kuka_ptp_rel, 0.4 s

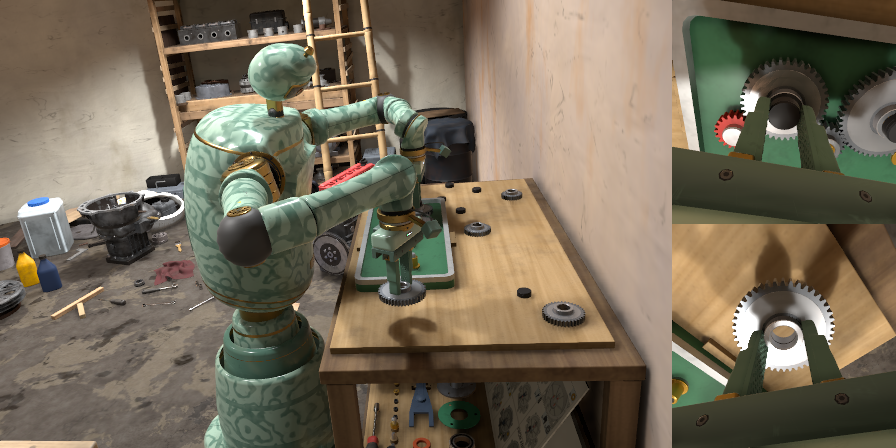R joints 116 81 -96 125 -123 115 -146, 408 -366 97, -1 0 -100, -48 -88 0, 33. L joints 107 43 -91 122 127 -109 109, 437 153 73, 1 0 -100, -10 -100 0, 27. Torso joints 213. Base. Camera 470 -1356 617, -16 92 -36, 99 13 -11

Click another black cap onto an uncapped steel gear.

R: PTP_REL {A1 0.02, A2 0.22, A3 0.03, A4 0.15, A5 0.00, A6 -0.01, A7 -0.06}
R: GRIP(23.0)
L: PTP_REL {A1 1.31, A2 -0.11, A3 0.12, A4 0.31, A5 1.27, A6 -0.36, A7 0.61}
L: GRIP(0.0)
